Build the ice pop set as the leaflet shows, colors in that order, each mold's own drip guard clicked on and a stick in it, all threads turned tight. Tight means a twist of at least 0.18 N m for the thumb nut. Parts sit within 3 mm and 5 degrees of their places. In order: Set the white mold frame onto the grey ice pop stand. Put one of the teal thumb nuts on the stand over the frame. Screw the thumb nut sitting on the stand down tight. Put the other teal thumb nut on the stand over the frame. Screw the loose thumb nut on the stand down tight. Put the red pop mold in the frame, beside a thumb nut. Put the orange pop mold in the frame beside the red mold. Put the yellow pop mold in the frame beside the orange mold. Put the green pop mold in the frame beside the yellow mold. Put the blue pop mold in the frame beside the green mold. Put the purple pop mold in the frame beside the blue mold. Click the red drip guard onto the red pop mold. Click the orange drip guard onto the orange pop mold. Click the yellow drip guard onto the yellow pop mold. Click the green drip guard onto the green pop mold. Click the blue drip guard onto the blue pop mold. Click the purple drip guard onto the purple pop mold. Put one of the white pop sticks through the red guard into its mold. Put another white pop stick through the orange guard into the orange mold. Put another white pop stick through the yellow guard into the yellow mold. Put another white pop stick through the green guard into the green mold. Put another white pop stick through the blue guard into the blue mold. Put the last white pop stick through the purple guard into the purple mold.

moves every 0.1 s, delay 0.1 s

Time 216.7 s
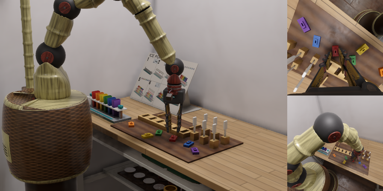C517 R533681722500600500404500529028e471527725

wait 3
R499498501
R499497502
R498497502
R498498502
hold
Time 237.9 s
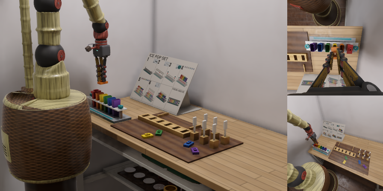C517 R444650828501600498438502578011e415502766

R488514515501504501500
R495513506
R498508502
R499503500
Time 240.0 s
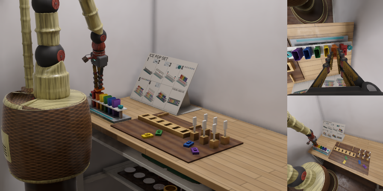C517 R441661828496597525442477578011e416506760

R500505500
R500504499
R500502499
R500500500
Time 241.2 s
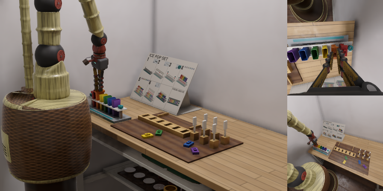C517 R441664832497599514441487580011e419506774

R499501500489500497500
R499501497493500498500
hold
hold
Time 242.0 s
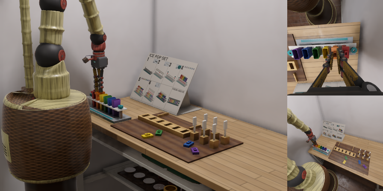C517 R441666832500600500441500581011e419508779

R498508496
R498509496
R499509496
hold
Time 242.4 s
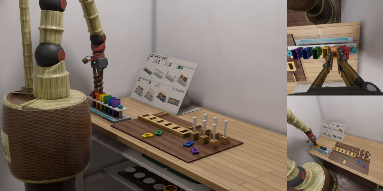C517 R441666832500600500441500581011e419509780

hold
R498506497
R499503497
R499501498
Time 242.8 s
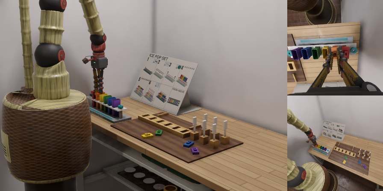C517 R441666832500600500441500581011e419509780

R499499498
hold
hold
R499499498500500500515
hold
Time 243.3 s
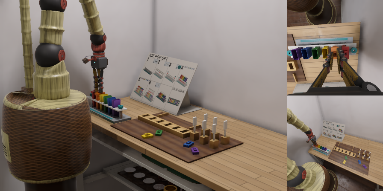C517 R441666832500600499441500581011e419509780

hold
hold
hold
hold
hold
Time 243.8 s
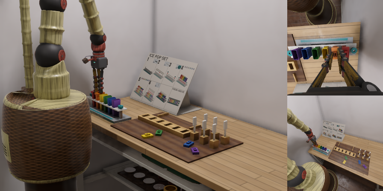C517 R441666832500600499441500581023e419509780

hold
R500498498
R500494498
R501488496
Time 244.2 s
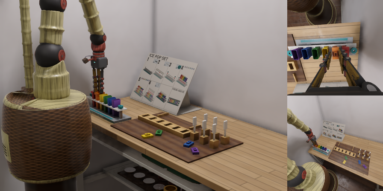C517 R441666832500600499441500581026e419508779

R506482488
R513480478500501500500
R521485465500502500500
R526492457500502500500
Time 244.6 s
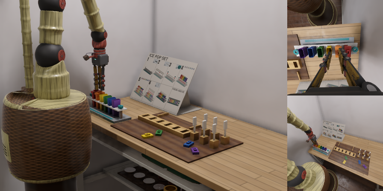C517 R445660826500600499442500581026e419504770

R528499452500502500500
R529502451500502499503
R530505450499503499500
R530505450499503499503
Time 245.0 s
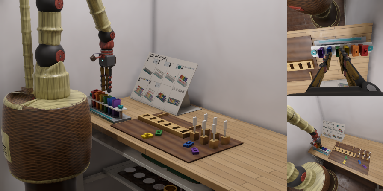C517 R456660807499600501444499583026e424502761

R530505450499503499500
R530505449499502499500
R530506449499502499500
R531506449499503499500
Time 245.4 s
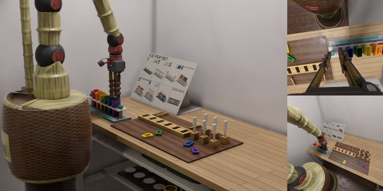C517 R468662788499600501447499585029e430502753

R531505449
R531505449499502499500
R530505449499503499500
R530505449498503498500
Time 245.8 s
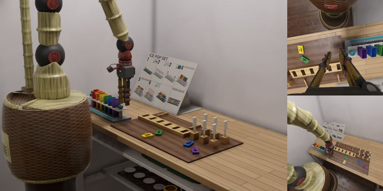C517 R480665768498600501450498587029e438503745

R530506449498503498500
R530507450498502499500
R529509451499502499500
R528511454499502499500
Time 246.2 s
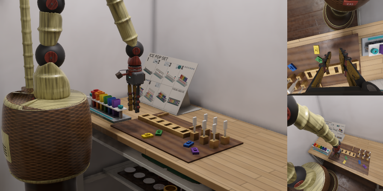C517 R492668748499600501453499588029e446506736

R524515459499502499500
R520519466498502499500
R514521476
R509520485
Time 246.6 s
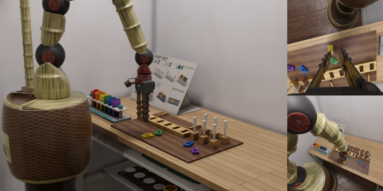C517 R502675732499600501456499590029e456512730

R504515493
R500510497
R500504500
hold
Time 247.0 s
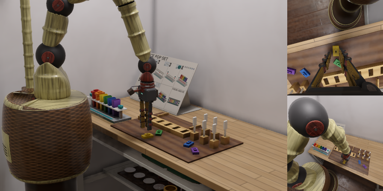C517 R504681729500600500456500590029e460516729

R499499500500500500500
hold
hold
hold
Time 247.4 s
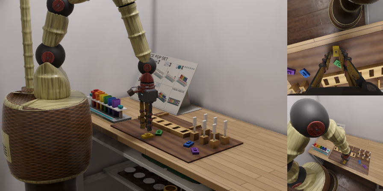C517 R504681729500600500456500590029e461516729

hold
hold
R499499501
R499499502
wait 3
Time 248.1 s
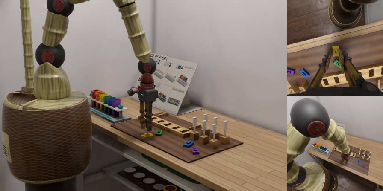C517 R504681730500600500456500590029e461516729

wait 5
R499502501500500500495
R499507502
R499513502
R499515501
R499512500
